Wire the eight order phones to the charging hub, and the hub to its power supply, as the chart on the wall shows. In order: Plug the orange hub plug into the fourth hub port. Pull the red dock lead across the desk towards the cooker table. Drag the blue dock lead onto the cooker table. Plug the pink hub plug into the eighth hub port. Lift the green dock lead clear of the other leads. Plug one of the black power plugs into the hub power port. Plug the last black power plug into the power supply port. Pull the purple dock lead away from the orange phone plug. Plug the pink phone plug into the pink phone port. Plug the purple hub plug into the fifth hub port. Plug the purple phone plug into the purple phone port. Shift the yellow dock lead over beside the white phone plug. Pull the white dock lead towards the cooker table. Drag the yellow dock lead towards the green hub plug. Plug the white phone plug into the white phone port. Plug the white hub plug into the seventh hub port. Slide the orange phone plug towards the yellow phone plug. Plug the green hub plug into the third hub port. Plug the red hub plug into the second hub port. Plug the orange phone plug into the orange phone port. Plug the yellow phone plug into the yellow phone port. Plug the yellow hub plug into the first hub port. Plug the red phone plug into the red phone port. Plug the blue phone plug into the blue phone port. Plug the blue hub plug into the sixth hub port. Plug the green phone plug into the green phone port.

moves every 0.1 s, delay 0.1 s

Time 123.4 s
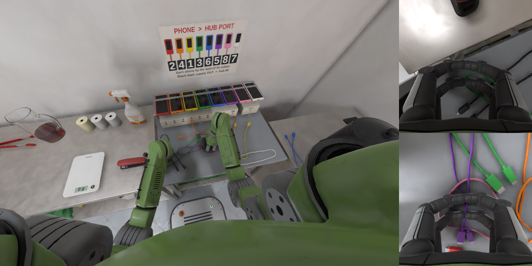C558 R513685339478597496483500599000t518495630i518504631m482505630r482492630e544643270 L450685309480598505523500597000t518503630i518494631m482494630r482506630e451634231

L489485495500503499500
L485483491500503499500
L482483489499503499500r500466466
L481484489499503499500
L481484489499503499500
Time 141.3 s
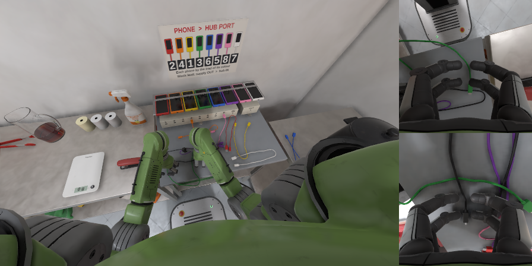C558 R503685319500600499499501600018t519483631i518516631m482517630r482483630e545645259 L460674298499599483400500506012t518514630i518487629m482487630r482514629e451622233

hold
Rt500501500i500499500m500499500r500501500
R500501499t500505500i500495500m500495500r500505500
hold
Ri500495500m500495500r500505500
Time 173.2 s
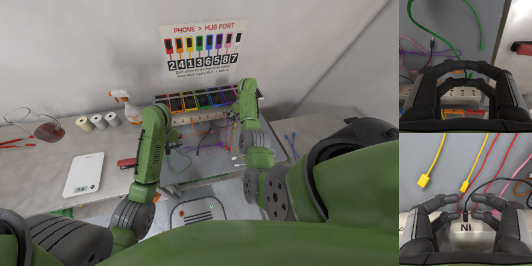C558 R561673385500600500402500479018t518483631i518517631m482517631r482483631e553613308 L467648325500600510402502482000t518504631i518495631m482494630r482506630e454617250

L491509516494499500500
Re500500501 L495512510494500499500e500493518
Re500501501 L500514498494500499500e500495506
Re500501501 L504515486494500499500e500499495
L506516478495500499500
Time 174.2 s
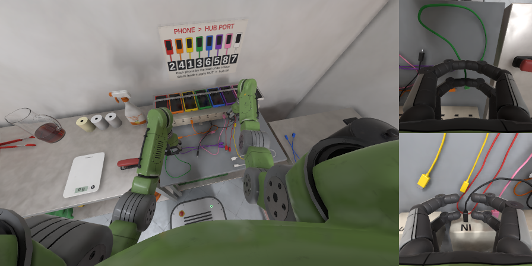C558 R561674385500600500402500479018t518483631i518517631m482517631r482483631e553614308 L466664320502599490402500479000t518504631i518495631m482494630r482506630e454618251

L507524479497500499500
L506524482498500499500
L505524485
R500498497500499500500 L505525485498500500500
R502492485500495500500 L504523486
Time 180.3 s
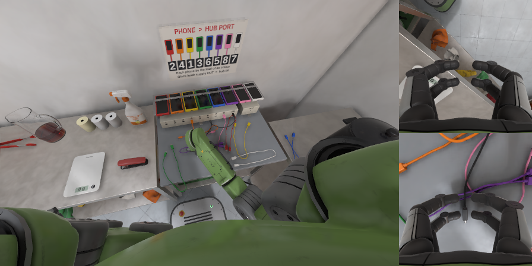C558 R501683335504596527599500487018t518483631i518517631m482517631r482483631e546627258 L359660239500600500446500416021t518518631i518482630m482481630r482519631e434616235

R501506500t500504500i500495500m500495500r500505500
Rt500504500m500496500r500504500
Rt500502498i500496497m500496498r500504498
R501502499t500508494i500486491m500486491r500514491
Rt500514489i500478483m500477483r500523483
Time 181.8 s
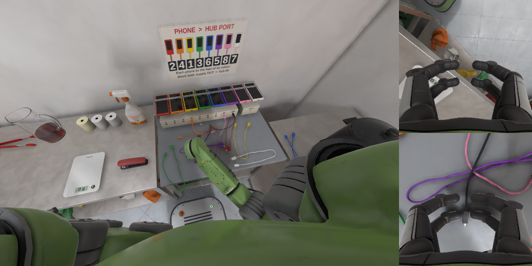C558 R500685325503596527599500489018t519483631i518517631m482517631r482483631e551627252 L359660239500600500446500416021t518518631i518482630m482481630r482519631e434616235

Rm500502500
Rm500501500r500501500
hold
R500500499499500500500
R500501500493500501500r500501500
R501502500486500502500
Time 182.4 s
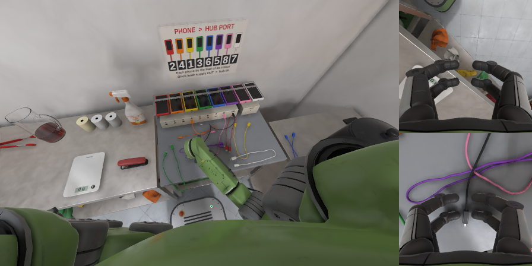C558 R500685325503597525599500489019t519482631i518517631m482518631r482482630e550627252 L359660239500600500446500416021t518518631i518482630m482481630r482519631e434616235

R501503500482500502500m500499500
R501502501482500502500
R500500501489500502500
R500499500496500501500
hold
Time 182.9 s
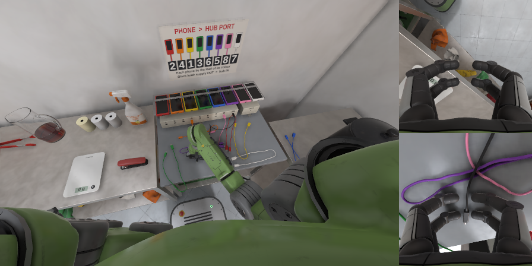C558 R500686324500600500599500489019t519482631i518517631m482517630r482483630e544625261 L359660239500600500446500416021t518518631i518482630m482481630r482519631e434615235

hold
R502500499t500503500i500497500m500497500r500503500
Rt500505500i500494500m500495500r500505500
R501501500m500495500r500505500
R501501500500501500500t500504500i500494499m500495500r500505500
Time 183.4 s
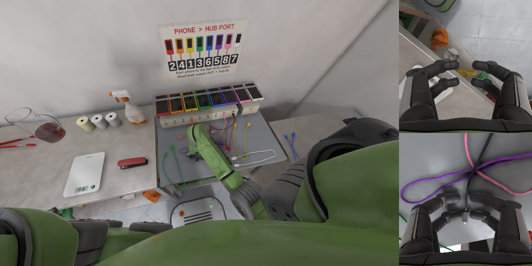C558 R500686324500600500599500489012t519486631i518514631m482514631r482486631e544625261 L359660239500600500446500416021t518518631i518482630m482481630r482519631e434616235

Rt500503500i500494500m500495500r500505500
Rt500503500i500495500m500501500r500499500
Rt500504500i500495500m500501500r500499500
Rt500504500i500494500
R501495500500501500500t500504500
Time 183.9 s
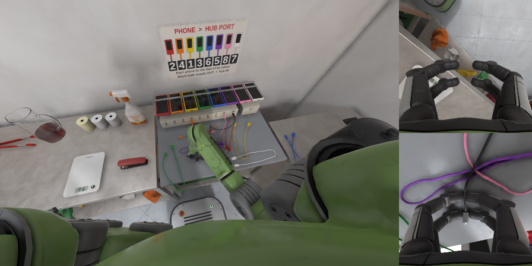C558 R500687325500600500599500488001t519491631i518507631m482513631r482487631e544625261 L359660239500600500446500416021t518518631i518482630m482481630r482519631e434616235

R501487501t500505499i500494499
R503476505500501500500t499505496i500492494m500492496r500508496
R506467511501504500500t499515488i500478482m500478485r500522485
R513465522500514500500t500522480i500468468m500469473r500531473
R519466532500524500500t500523479i500467466m500467470r500533469
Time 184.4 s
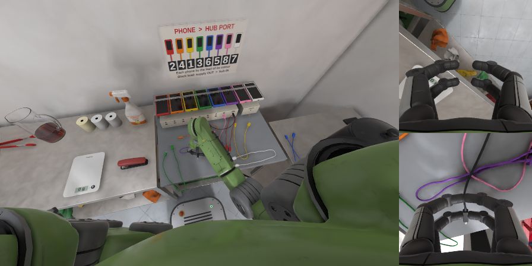C558 R502675328500600500598501483000t518494630i518504630m482511630r482489630e543622263 L359660239500600500446500416021t518518631i518482630m482481630r482519631e434616235

R521467538500528500500t500522481i500469469r500533470
R522467539500528500500t500521482m500467471
R522467539500528499500
R522467538500527499500
R525467537500527500500
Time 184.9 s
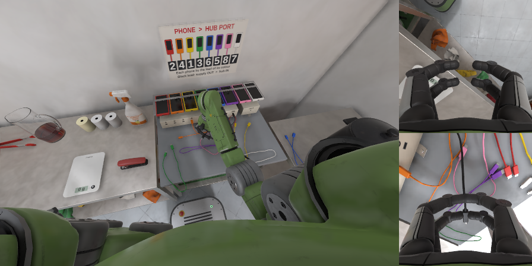C558 R513658349500600500577500436000t518495629i518503629m482511630r482489630e540614277 L359660239500600500446500416021t518518631i518482630m482481630r482519631e434615235

R529469534500528500500
R537475528500530499500
R545481522501531499500
R551487514501530500500
R554492508501529500500
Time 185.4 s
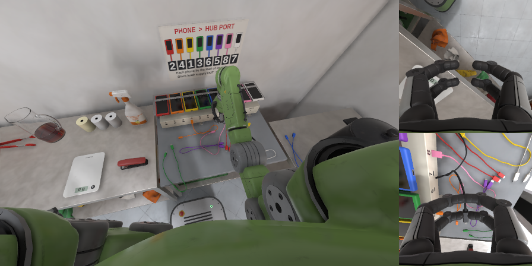C558 R532644364500600500532500405000t518495629i518503629m482511630r482489630e542606291 L359660238500600500446500416021t518518631i518482630m482481630r482519631e434615234

R555494506500529499500
R555494506500529499500
R555495507500528499500
R554495507500529500500
R554501508500531500500
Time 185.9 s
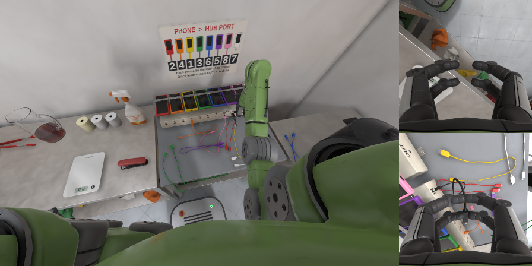C558 R561642369499600500479500402000t518495629i518503629m482511630r482489630e552604296 L359660239500600500446500416021t518518631i518482630m482481630r482519631e434615235

R552509509500532499500
R544522512501534499500
R536533515501536499500
R529541516501536499500
R525544517501534499500
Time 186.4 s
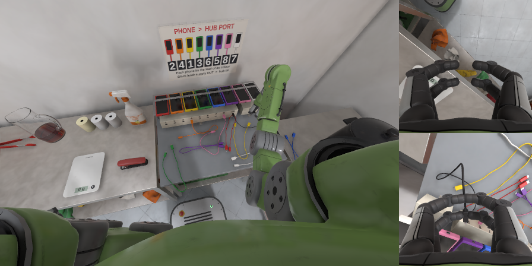C558 R585652375499600499425499434000t518495629i518503629m482511630r482489630e563610304 L359660239500600500446500416021t518518631i518482630m482481630r482519631e434615235

R521547518501534499500
R518545519501533499500
R510539520502521499500
R503532519
R499518512
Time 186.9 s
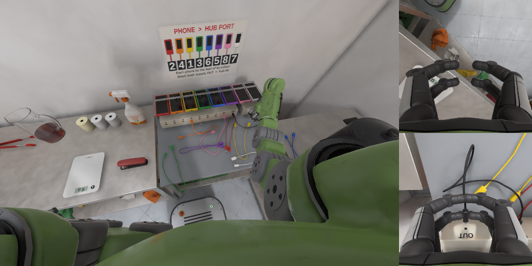C558 R594675385500600498402499480000t518495629i518503629m482511630r482489630e569616313 L359660238500600500446500416021t518518631i518482630m482481630r482519631e434615234

hold
R498500500
R499500499501500500500
hold
hold
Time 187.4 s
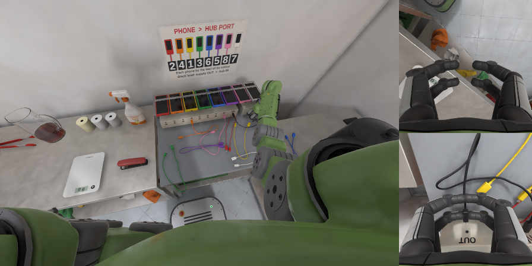C558 R594678388500600500402500480000t518495629i518504629m482511630r482489630e569615315 L359660238500600500446500416021t518518631i518482630m482481630r482519631e434615234

hold
R499499499
hold
R499499502502500500500
R498499508505500501500
R496499511505500501500
R497499511504500501500
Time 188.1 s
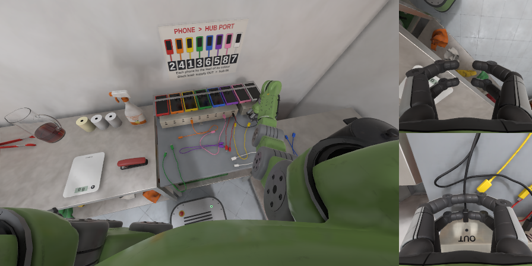C558 R594679390499600503402500480000t518495629i518504629m482511630r482489630e569616315 L359660238500600500446500416021t518518631i518482630m482481630r482519631e434615234

R498500508
R499499506
R499499504501500500500
Rm500467470
hold
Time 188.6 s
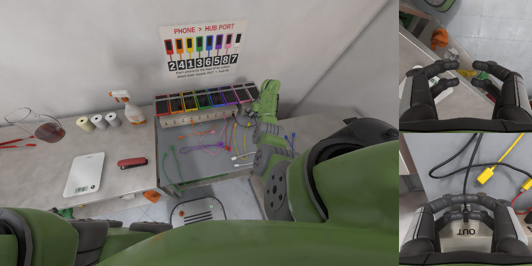C558 R593679394498600507402500480000t518495629i518504629m482511630r482489630e569614317 L359660239500600500446500416021t518518631i518482630m482481630r482519631e434615235

hold
R499498504
R499497507
R498496509
R498496510
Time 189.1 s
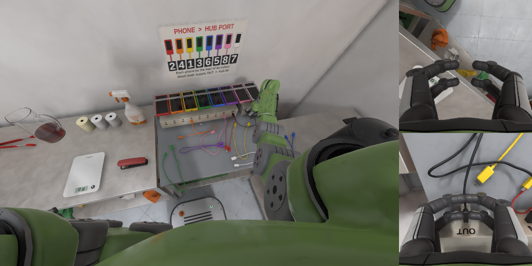C558 R592679395498600507402500480000t518495629i518504629m482511630r482489630e569613318 L359660239500600500446500416021t518518631i518482630m482481630r482519631e434616235

R498496510
R499497506
hold
hold
R500498501
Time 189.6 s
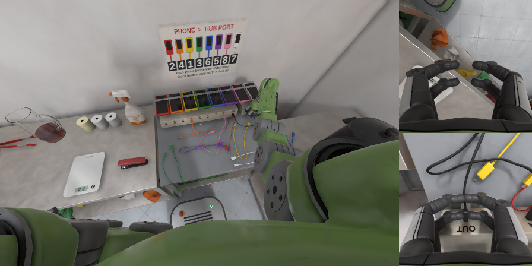C558 R592679397498600507402500480000t518495629i518504629m482511630r482489630e569611320 L359660239500600500446500416021t518518631i518482630m482481630r482519631e434616235

R501498498m500467471
R501498498t500515488i500477480m500474480r500526480
R500498498t500501496i500496494m500490493r500510493
Rt500490501i500511501m500504500r500496500
Rt500489502i500514502m500507501r500494501
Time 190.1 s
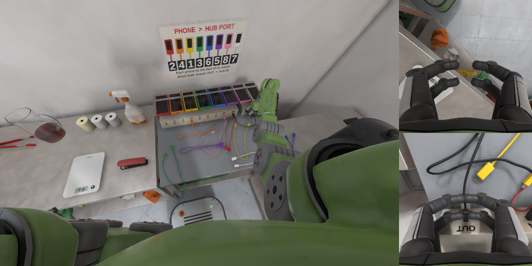C558 R592678395499600507402500480000t518493628i518504628m482511630r482489630e569613318 L359660238500600500446500416021t518518631i518482630m482481630r482519631e434615234

Rt500488503i500515503m500508501r500493501
Rt500495501i500508501m500505501
Rt500499500i500502500m500501500r500499500
Rt500502500i500499500
Rm500499500
R500499499i500499500
hold
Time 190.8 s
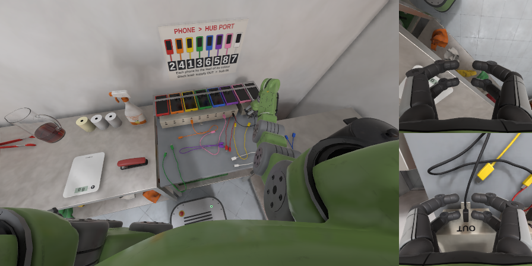C558 R592678395499600507402500480019t518483631i518517631m482517631r482483631e569613318 L359660238500600500446500416021t518518631i518482630m482481630r482519631e434615234

R500498499
R501495496
R501489492
R499483483499501500500
R497478475498504500500
R492476465497507500500
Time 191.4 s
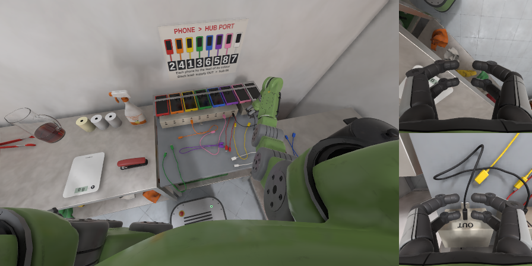C558 R592673390499600507402500481018t518483631i518517631m482517631r482483631e568615314 L359660238500600500446500416021t518518631i518482630m482481630r482519631e434615234

R486475457496510499500
R477478455495514500500
R468483458495517500500
R459492466496520501500t500503498i500494497m500494497r500506497
R452499472497523501500t500501500i500498500m500498500r500502500
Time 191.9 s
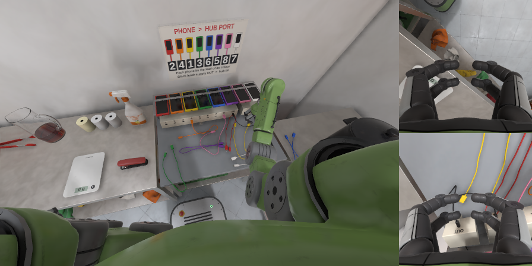C558 R581662369501600502400501505018t518483631i518517631m482517630r482483631e562624300 L359660239500600500446500416021t518518631i518482630m482481630r482519631e434615235

R449503475498524501500t500505498i500492497m500493497r500507497
R448504476499525501500t500500501i500501501m500502501r500499501
R449504477499525501500i500502501r500498501
R449504476499524501500m500503502
R448504476499524501500
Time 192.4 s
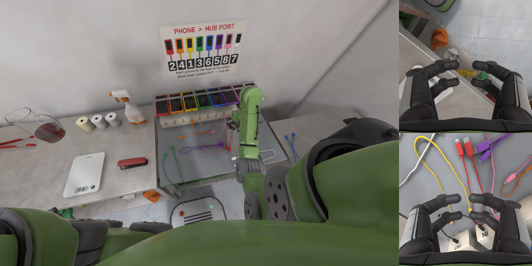C558 R554663356501600501412500548013t518485630i518514630m482515630r482486630e551629286 L359660239500600500446500416021t518518631i518482630m482481630r482519631e434616235

R448504476499524501500
R448505478499524501500
R449507480499523501500
R452509483498520503500
R456510487498517505500
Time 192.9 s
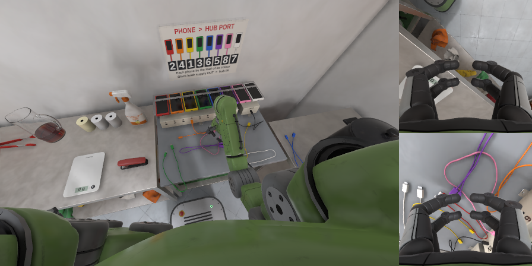C558 R526666345501600500441500580014t518485631i518515630m482515631r482485630e544631276 L359660239500600500446500416021t518518631i518482630m482481630r482519631e434616235

R457511490498515506500
R457512491498515506500
R457512491498515505500
R458512491498514505500
R460511492498514505500
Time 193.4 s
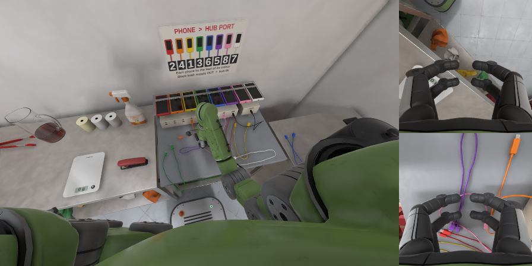C558 R503672340492600498466499594014t518485631i518515630m482515631r482485630e539637276 L359660239500600500446500416021t518518631i518482630m482481630r482519631e434616235

R465510493498512505500
R479506495499507503500
hold
hold
hold
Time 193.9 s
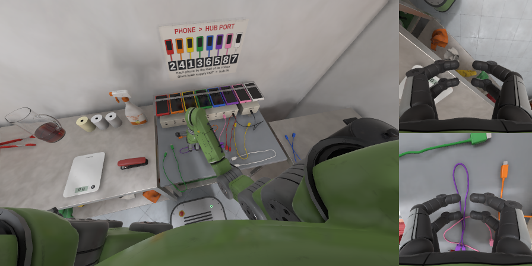C558 R491675338487599497479500598014t518485631i518515630m482515631r482485630e535641277 L360660239500600500446500416021t518518631i518482630m482481630r482519631e435615235

R509510500499503506500t500502500i500498500m500498500r500502500
R515520500498505510500t500504498i500496498m500496498r500504498
R513521500499504508500t500501500i500499500m500498500r500502500
R507515500500502504500t500504498i500495497m500495497r500505497
R502509499t500501501i500499501m500499501r500501501
